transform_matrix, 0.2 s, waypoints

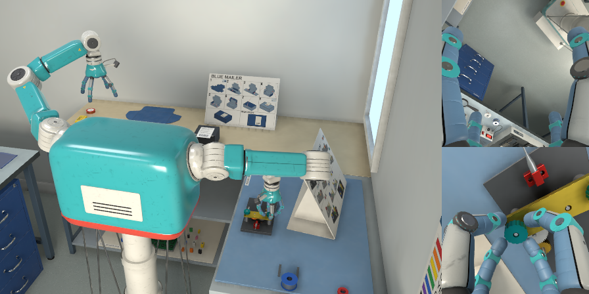R 323 -425 76, -1 0 -100, 96 28 -1, 31, tips 0 -22 123, 21 0 123, 0 22 123, -22 0 123. L 416 308 486, 0 0 -100, 0 -100 0, 126, tips 0 73 123, 73 0 123, 0 -73 123, -73 0 123. Base. Camera -1081 -575 1175, 84 21 -49, 24 -97 0
right matrix: -0.279 0.960 -0.007 0.323 0.960 0.280 0.002 -0.425 0.004 -0.006 -1.000 0.076; gripper: 0.031; thumb: 0.000 -0.022 0.123; index: 0.021 0.000 0.123; middle: 0.000 0.022 0.123; ring: -0.022 0.000 0.123
left matrix: 1.000 -0.001 -0.002 0.416 -0.001 -1.000 -0.001 0.308 -0.002 0.001 -1.000 0.486; gripper: 0.126; thumb: 0.000 0.073 0.123; index: 0.073 0.000 0.123; middle: 0.000 -0.073 0.123; ring: -0.073 0.000 0.123
base: 0.000 0.000 0.000

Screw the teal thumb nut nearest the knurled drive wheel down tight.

right matrix: -0.469 0.883 -0.007 0.323 0.883 0.469 0.001 -0.425 0.005 -0.006 -1.000 0.077; thumb: 0.000 -0.021 0.123; index: 0.020 0.000 0.123
left matrix: 1.000 0.001 0.000 0.416 0.001 -1.000 0.000 0.308 0.000 0.000 -1.000 0.486
